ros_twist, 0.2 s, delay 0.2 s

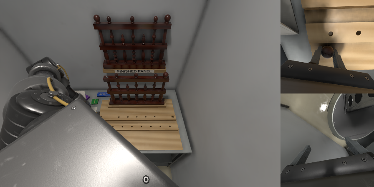R 10 -298 622, 1 2 -100, 1 100 2, 110. L 166 456 815, 0 0 -100, 42 -91 0, 34. Base. Head 39 50. Camera 110 49 1609, 50 41 -77, 63 -78 0

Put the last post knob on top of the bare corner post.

right_twist: {linear: {x: 0.000, y: 0.000, z: 0.000}, angular: {x: 0.00, y: 0.00, z: 0.00}}
right_gripper: {position: 0.110}
left_twist: {linear: {x: 0.034, y: 0.020, z: 0.229}, angular: {x: 0.00, y: 0.00, z: 0.20}}
left_gripper: {position: 0.000}
cmd_vel: {linear: {x: 0.000, y: 0.000}, angular: {z: 0.00}}
head: {pan: 0.00, tilt: 0.00}
